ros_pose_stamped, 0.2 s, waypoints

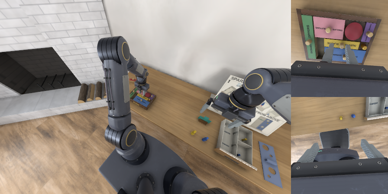R 355 -105 334, 0 0 -100, 0 -100 0, 110. L 423 369 77, 0 0 -100, 8 -100 0, 29. Camera 30 43 737, 46 34 -82, 59 -80 0
right_pose: {position: {x: 0.3552, y: -0.1045, z: 0.3344}, orientation: {x: 1.000, y: 0.000, z: -0.001, w: 0.000}}
right_gripper: {position: 0.1100}
left_pose: {position: {x: 0.4234, y: 0.3692, z: 0.0767}, orientation: {x: -0.999, y: -0.042, z: 0.002, w: 0.001}}
left_gripper: {position: 0.0294}

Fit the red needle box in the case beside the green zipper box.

right_pose: {position: {x: 0.3554, y: -0.1046, z: 0.3344}, orientation: {x: 1.000, y: 0.000, z: -0.001, w: 0.000}}
left_pose: {position: {x: 0.4646, y: 0.4448, z: 0.0845}, orientation: {x: -0.994, y: -0.106, z: 0.003, w: 0.000}}
